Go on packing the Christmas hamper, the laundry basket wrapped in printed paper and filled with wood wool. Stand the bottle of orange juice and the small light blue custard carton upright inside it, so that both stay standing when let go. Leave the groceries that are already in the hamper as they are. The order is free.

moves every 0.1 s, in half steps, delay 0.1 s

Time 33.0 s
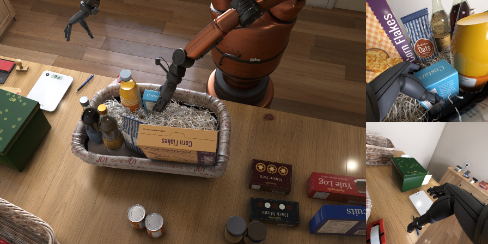C558 R385789537505591458401500489081t513490603i518589604m503590605r489590602e463706594 L466825480451587505511501599072t513505605i518419606m503421606r489418603e552740521

L508492498
L506480499i500499500
L506464499
L509446502t500498501
L513432502t500497501
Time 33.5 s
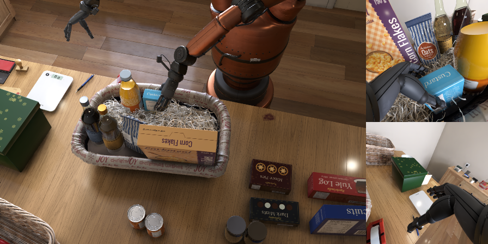C558 R385789537505591458401500489081t513490603i518589604m503590605r489590602e463706594 L468817480450587505511501599078t512508603i518417606m503417605r489417602e554733521

L527428501t500497501
L543430502
L564432504
L577434507
L577440507
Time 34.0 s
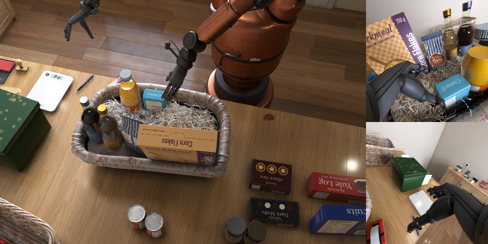C558 R385789537505591458401500489081t513490603i518589604m503590605r489590602e463706594 L481799481450587505511501599075t513505604i518417606m503417605r489417602e566713520

L569448507
L550462505
L531474502
L516488501
hold
